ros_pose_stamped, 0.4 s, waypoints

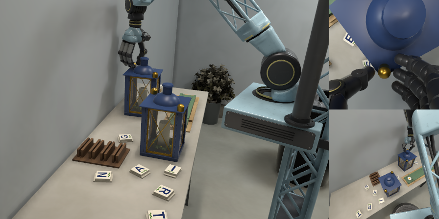R 783 -125 237, 0 0 -100, 26 97 0, 35, tips 0 -30 176, 30 27 178, 0 28 178, -30 27 178. Camera -131 1209 651, 44 -81 -38, -87 -50 7
pose: {position: {x: 0.7830, y: -0.1254, z: 0.2375}, orientation: {x: 0.132, y: 0.991, z: -0.001, w: 0.001}}
gripper: {position: 0.0348}
thumb: {thumb_x: 0.0000, thumb_y: -0.0303, thumb_z: 0.1762}
index: {index_x: 0.0303, index_y: 0.0275, index_z: 0.1782}
middle: {middle_x: 0.0000, middle_y: 0.0278, middle_z: 0.1782}
ring: {ring_x: -0.0303, ring_y: 0.0272, ring_z: 0.1781}

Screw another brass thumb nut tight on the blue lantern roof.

pose: {position: {x: 0.7834, y: -0.1257, z: 0.2349}, orientation: {x: 0.134, y: 0.991, z: -0.001, w: 0.001}}
gripper: {position: 0.0342}
thumb: {thumb_x: 0.0000, thumb_y: -0.0310, thumb_z: 0.1761}
index: {index_x: 0.0303, index_y: 0.0275, index_z: 0.1783}
middle: {middle_x: 0.0000, middle_y: 0.0279, middle_z: 0.1781}
ring: {ring_x: -0.0303, ring_y: 0.0269, ring_z: 0.1782}
